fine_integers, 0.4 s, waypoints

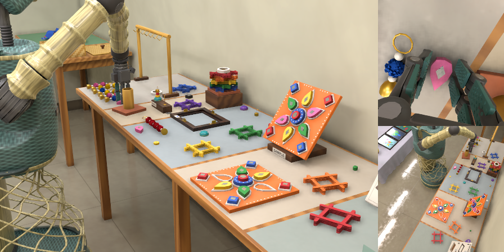R 467 330 825, 0 0 -100, 46 -89 0, 40. Base. Camera 504 -1968 1487, 11 93 -34, 99 -13 -3
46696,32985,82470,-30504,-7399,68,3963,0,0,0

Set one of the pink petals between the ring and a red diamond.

46701,32980,82653,-30502,-7400,65,2486,-4,0,2
